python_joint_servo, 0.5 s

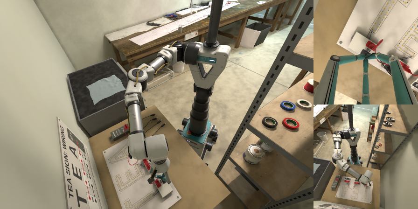R joints 98 10 -106 52 -78 78 -24, 687 16 69, 5 2 -100, -44 -90 -4, 2, tips 0 -7 198, 5 4 198, -7 4 198. Torso joints 320. Base. Camera 860 178 835, -56 -42 -72, -50 86 -11
arm.servo_j([1.717, 0.182, -1.858, 0.914, -1.359, 1.354, -0.411])
arm.gripper.move(0.002)
arm.move_thumb(0.000, -0.007, 0.198)
arm.move_index(0.005, 0.004, 0.198)
arm.move_middle(-0.007, 0.004, 0.198)
torso.move(0.320)
base.move(0.000, 0.000, 0.000)

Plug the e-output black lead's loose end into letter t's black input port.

arm.servo_j([1.692, 0.171, -1.866, 0.892, -1.366, 1.340, -0.422])
arm.gripper.move(0.034)
arm.move_thumb(0.000, 0.016, 0.188)
arm.move_index(-0.024, -0.014, 0.182)
arm.move_middle(0.024, -0.014, 0.181)
